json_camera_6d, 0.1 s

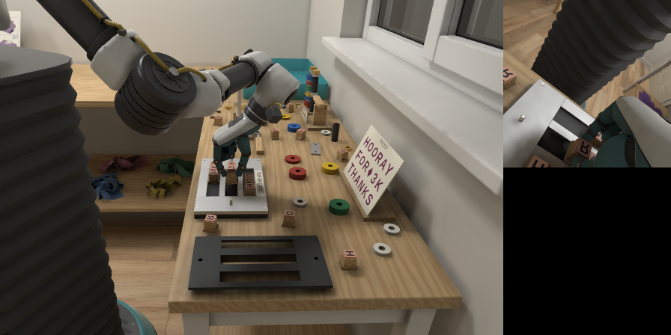R -48 9 880, -1 88 47, -100 1 -4, 9, tips 15 30 124, 15 62 125, 6 45 63, -10 43 56, -22 41 51. Base. Camera 473, 2 -89 -46
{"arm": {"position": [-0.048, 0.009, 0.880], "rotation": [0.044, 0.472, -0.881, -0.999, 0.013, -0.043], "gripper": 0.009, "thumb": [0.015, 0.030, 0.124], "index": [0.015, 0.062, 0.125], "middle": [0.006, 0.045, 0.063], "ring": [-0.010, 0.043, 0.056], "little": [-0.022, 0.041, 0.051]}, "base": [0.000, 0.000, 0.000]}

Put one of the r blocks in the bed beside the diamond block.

{"arm": {"position": [-0.048, 0.015, 0.884], "rotation": [0.044, 0.471, -0.881, -0.999, 0.014, -0.042], "gripper": 0.000, "thumb": [0.016, 0.044, 0.120], "index": [0.017, 0.049, 0.121], "middle": [0.006, 0.045, 0.063], "ring": [-0.011, 0.043, 0.056], "little": [-0.021, 0.041, 0.051]}, "base": [0.000, 0.000, 0.000]}
